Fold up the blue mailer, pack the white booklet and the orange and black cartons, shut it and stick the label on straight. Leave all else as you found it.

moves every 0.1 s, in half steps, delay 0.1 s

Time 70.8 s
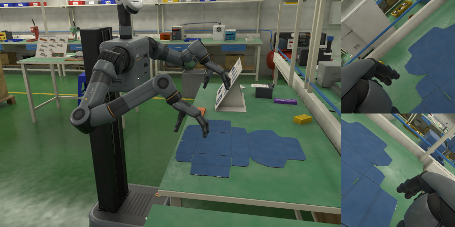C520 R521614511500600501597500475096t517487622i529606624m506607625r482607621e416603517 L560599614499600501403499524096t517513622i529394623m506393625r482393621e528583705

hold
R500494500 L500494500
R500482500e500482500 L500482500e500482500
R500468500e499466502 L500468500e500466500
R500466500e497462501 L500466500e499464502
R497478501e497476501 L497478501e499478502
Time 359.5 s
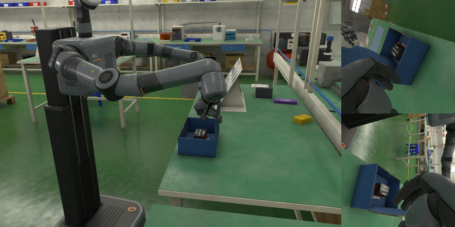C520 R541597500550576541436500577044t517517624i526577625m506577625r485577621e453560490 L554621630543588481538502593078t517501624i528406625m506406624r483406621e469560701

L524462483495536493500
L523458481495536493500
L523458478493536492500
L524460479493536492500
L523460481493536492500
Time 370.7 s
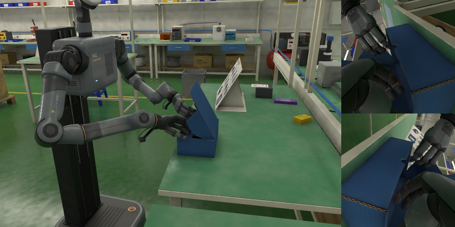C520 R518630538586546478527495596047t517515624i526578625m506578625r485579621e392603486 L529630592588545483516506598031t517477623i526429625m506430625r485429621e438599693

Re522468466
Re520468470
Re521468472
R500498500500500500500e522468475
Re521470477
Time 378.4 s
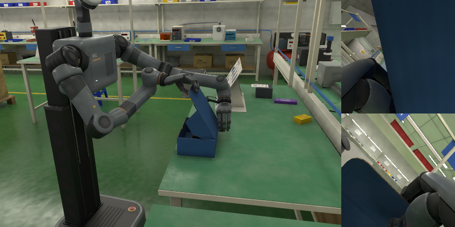C520 R528590563564570468569429485009t517535623i525558624m506562625r486566621e431608514 L560639567495591460511541591000t516460623i524448624m506450624r487448621e493585648

Rt500503500
Rt500503500
Rt500503500
Rt500503500
Rt500501499i500497499m500498499r500499500
Rt501509497i499493498m500496499r500498499
Rt502517493i499488496m500494498r500497499
Rt503522489i499486494m500493497r500496499
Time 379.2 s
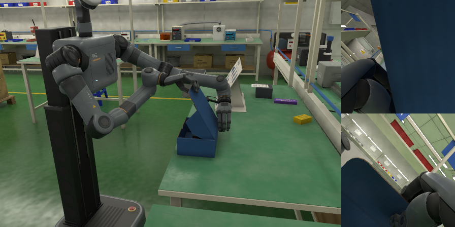C520 R528590563564570468569429485001t517541623i524558624m506561624r486565621e431608514 L560639567495591460511541591000t517460623i524449624m506450624r487448621e493585648

Rt503521490 Li500502499
Ri499486494
Rm500494498r500498500
Lt500498500i500502500
hold
Lt501497499i500503499
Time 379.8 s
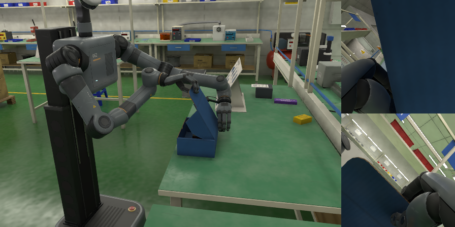C520 R528590563564570468569429485000t517544622i524557624m506559624r486562620e431608514 L560639567495591460511541591000t517460623i524448625m506450624r487448621e493585648

R496500500498500490500 Lt501497499
R490504502495500475500
R487510504493500465500
R487512504492500462500m500494497r500497499
R487514504492500462500e493494474
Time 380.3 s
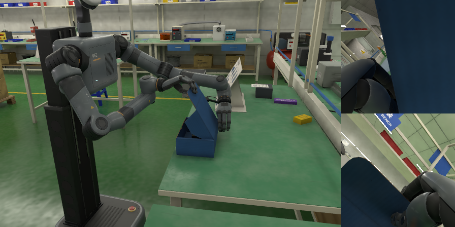C520 R526591564578552465551415489000t517544622i524557624m506559624r486562621e427608510 L560639567495591460511541591000t517460623i524449624m506450624r487448621e493585648

R487516503492500462500
R487520503491500461500
R487522503491500461500 Lt500498499
R490526502492500462500
R493532501493500461500
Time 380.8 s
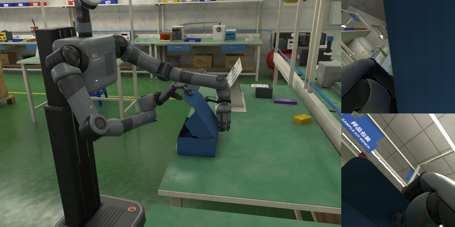C520 R523595565590522462522403495000t516543622i524557624m506559624r486562621e427607507 L560639567495591460511541591000t517460623i524449624m506450624r487448621e493585648

R500548500492500462500
R511568497491500464500t504519491
R519568494494500477500 Lt501497499
R522544493497500492500 Lt501493499i500505499m500501500
Rt503517492r500499500 Lt502483494i499510496m500504498
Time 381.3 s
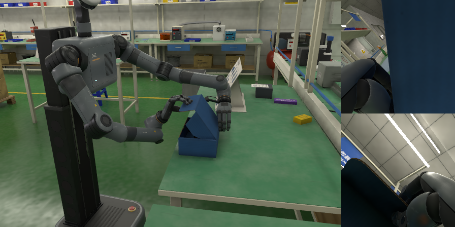C520 R523606565592492463492400502000t517546621i525561625m506561624r486560620e431607513 L560639567495591460511541591000t516460623i524449624m506450624r487448621e493584648

Rt503519491m500494498r500499500 Lt504474488i499516492m500507496
R506506496 Lt504475488
L497502501
R506502496502502510500t502512495i499489497m500496499
R502490496503502524500t500502500i500498500m500499500
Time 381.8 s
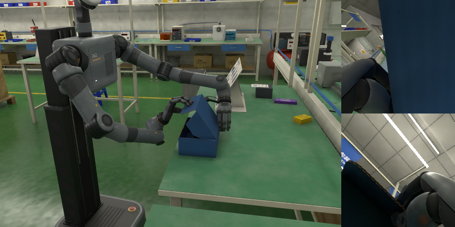C520 R523606565593493463493400501000t517545622i525561625m506560624r486559620e431608513 L560639567495591460511541591000t516456622i524449624m506450624r487448621e493585648

R498478499506502537500t500499500i500501500m500501500r500501500
R496472500509502540500t500499500i500501500m500502500r500502500e478502473 Lt503483492i499512495m500505498
R490468502509502539500t500498499i500502499r500503500 Lt502490496i499507497m500502499
R476466508507500535500t500497500i500502500m500502500r500503500 Lt501499499i500503499m500500501
R460462516505500530500t500488501i501507500m500507500r499508500 Lt501502500i500501500m500499501
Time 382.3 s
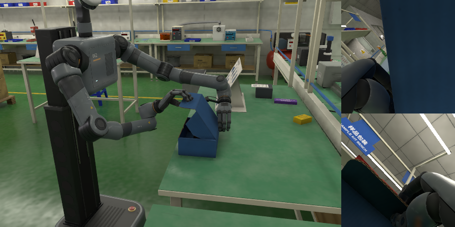C520 R521601565590523463522403495004t516543622i525563625m506563625r486562620e426608508 L560639567495591460511541591000t516457622i524448625m506450624r487448621e493585648

R443456523505500525500t500482502i501511500m500512500r499513501 Lt500502500i500501500m500499500
R446454522506500523500t500477501i501514499m500514500r499513501
R473458509507500526500t500478500i502516499m500515500r499516501
R500464496510498530500t500479500i502517500m500517500r498518500
R517466489512496533500t500482500i501515500m500517500r498517500e511500517 Lm500501500
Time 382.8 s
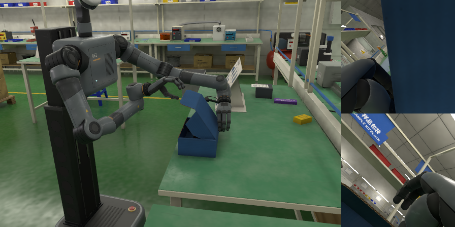C520 R511590569580550466549413489055t516513623i527584625m506584625r484584622e420612511 L560639567495591460511541591000t516460622i524448625m506449624r487448621e493585648

R523464485511496535500i501508500m500511500r499510499 Lt501499500
R524464483511496535500m500503500r500502500
R523464485511496535500r500499500e537492528 Lt501498500
R525464486511496535500e559474512 Li500502499
R526468484511496535500e572460496 Lm500501499
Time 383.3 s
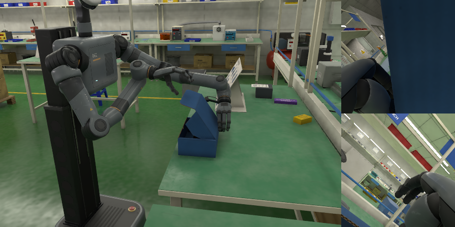C520 R517581565560577477575436483075t516501623i528592625m506593625r483593621e429610517 L560639567495591460511541591000t516460623i524448625m506449625r487448621e493585648

R526470484511496535500e571452489
R525480486511496535500e561454495
R525498490511496535500e547460497 Lm500501500
R528514494511496535500e538466497
R530522493511496535500e532468494
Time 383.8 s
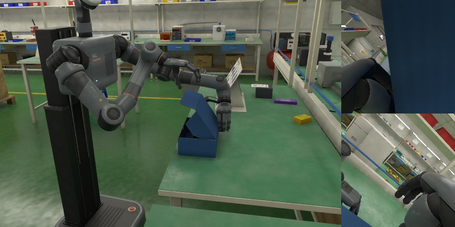C520 R523580562532594488592467481075t516501623i528592625m506593625r483593621e444598515 L560639567495591460511541591000t516460623i524449625m506449624r487448621e493585648

R530528493511496535500e528468494
R530530495511496535500e527466491
R528528494511496535500e528466494
R529528492511496535500e526472502 Lt501498499
R525524495510496530500e521474502 Lt501497499i500503499
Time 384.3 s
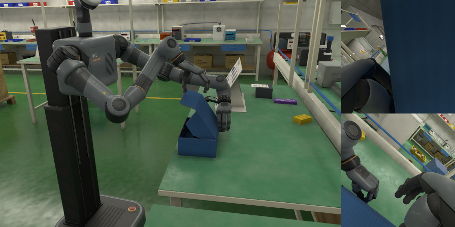C520 R530587561502600497598498482075t516501623i528592625m506593625r483593621e451591514 L560639567495591460511541591000t516460623i524449625m506449625r487448621e493585648

R514512498506498514500e512484499
R503502499503500504500 Lt501497500
hold
hold
R488520501 L501500498
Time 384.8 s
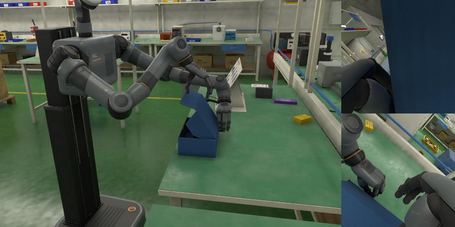C520 R532589560491600501598509484075t516501623i528592625m506593625r483593621e453588514 L560639567495591460511541591000t516459623i524449625m506449625r487448621e493585649

R479540502 Lt501498499i500502500
R474546502501498498500
R475544501 L498498499
R479550501498498499500 Li500503498
R486552502499500497500
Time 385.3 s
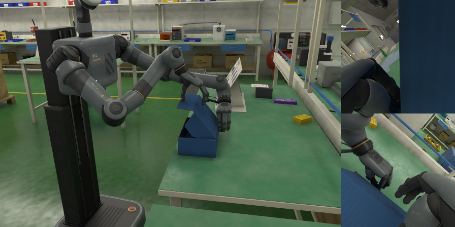C520 R526601561492600501599508485076t517500623i528592625m506593625r483593621e446595512 L560639567495591460511541591000t516460623i524449625m506449625r487448621e493585648

R490552502499500493500 Li500502499
R498552499497500487500
R508552497497500485500t501503501
R518550496498500486500
R523548494498500490500t501505501
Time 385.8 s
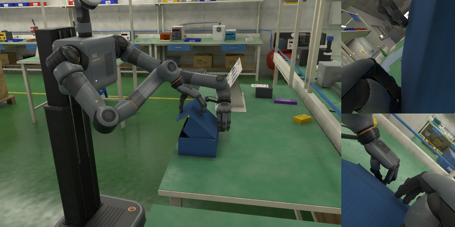C520 R526614561502600500599498485080t517496623i528592625m506593625r483593621e438601509 L560638567495591460511541591000t516460623i524449625m506449625r487448621e493585648

R523546494498500490500t501507501e488504492
R513542496498500486500t500509501
R499538497498500477500
R487536500496500469500t500509502
R483532503494500468500t500509501
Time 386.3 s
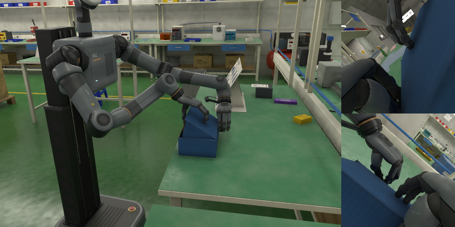C520 R529624561516599498598484485078t517499623i528593625m506593625r483593621e433603507 L560639567495591460511541591000t516460623i524449625m506449625r487448621e493585648

R487522503498500479500i500499500
Rt500504501r500499500
Rt501505501i499494501m500497500r500495500
Rt501504501
Rt501505500
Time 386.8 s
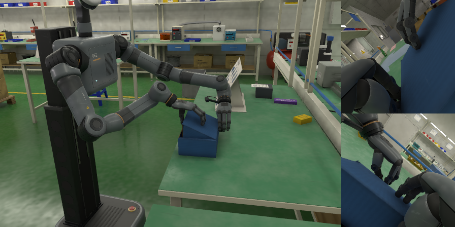C520 R527627561528596496595471485076t517501624i528593625m506593625r484589621e426607505 L560639567495591460511541591000t516460623i524449625m506449625r487448621e493585648

R501504498499500506500
R497506496502500521500i500496500
R495508497505500534500
R495510497505500539500
R495514497505502539500t500506501e536484514
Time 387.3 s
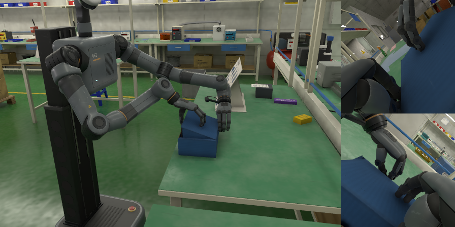C520 R526627561513599498598487486078t517500624i528593624m506596624r484588621e429606506 L560639567495591460511541591000t516460623i524449625m506449625r487448621e493585648

R495520497505502539500t500508501i500495501r500499500
R496518498503500533500t500509501i500495501m500493501 L503500499
R498512499503500520500i500496500m500494500r500503500 L505498498
Rt499495499i500504499m500498500r500505500 L515488497
L532468494500498500500
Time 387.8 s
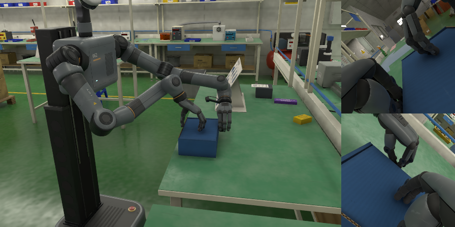C520 R524630561490599502598510485065t517509625i527587625m506593624r484589621e436603509 L561638566495591460511541591000t516460623i524449625m506449625r487448621e493584647

Rm500498501 L532466494
L515484497
hold
Rt500499500m500497501
R500500500500500500500
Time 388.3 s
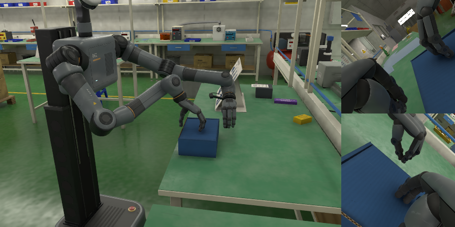C520 R524630561490599502598510485075t516502624i528592624m506594624r483592621e436603509 L566634565495591460510541591000t516460623i524449625m506449625r487448621e496580643

hold
Rm500497500
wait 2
R499502502501500503500m500499500 L504494497
R497506501502500505500 L510484498
L518450496
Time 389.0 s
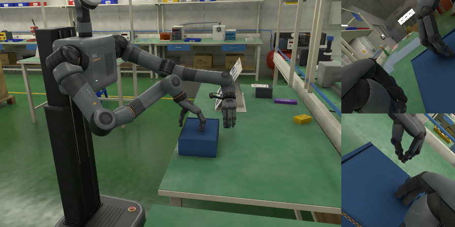C520 R524630561489599502598511485074t516501624i528592624m506591624r483592621e436603509 L566633565495591460510541591000t516460623i524449625m506449625r487448621e497579642

Rm500500501 L522422496
L517440497
Rm500500501
hold
L501500498
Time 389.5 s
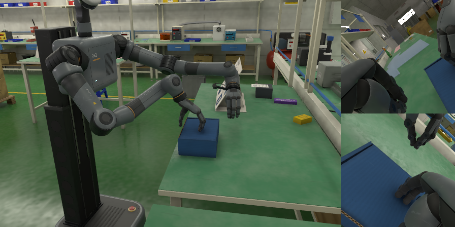C520 R524629561489599502598511485075t516501624i528592624m506592624r483592621e436603509 L570621565495591460510541591000t516460623i524449625m506449625r487448621e499574642

hold
R498510499 L500500500
R498512499m500501501
R497514501
R497516501500500504500
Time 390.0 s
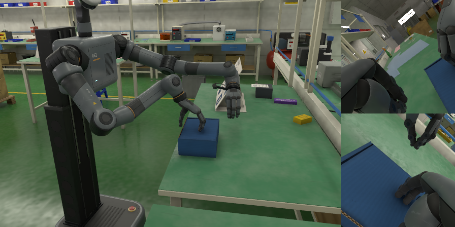C520 R524630561489599502598511485075t516501624i528592624m506592624r483592621e436603509 L570621565495591460510541591000t516460623i524449625m506449625r487448621e499575642

hold
R498518499
Rm500501501
hold
Rm500502501
Ri500500501
R498512499m500502502 L501498503
R498490499 L490472520502496501500t501503500i500497500m500495500r500495501
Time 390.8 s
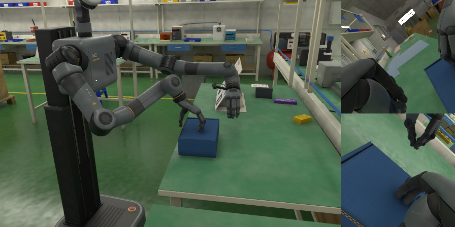C520 R524630561490600502598510485075t516501624i528592625m506592624r483592621e435603509 L570621565495591460510541591000t516460623i524449625m506449625r487448621e499575642

R500466500502498505500 L476444537504492500500t501512501i501488501m500487501r499486501
R501436498501494498500 L465428547504490500500t500518501i502480500m500483501r498483500e477498605
R497416492501488494500m500499499 L457422550504488500500m500489499
R490418468502486492500 L456422547504490500500t500509500m500490499r499492499
R484428443503484490500m500499499 L457424545506490501500r500495500
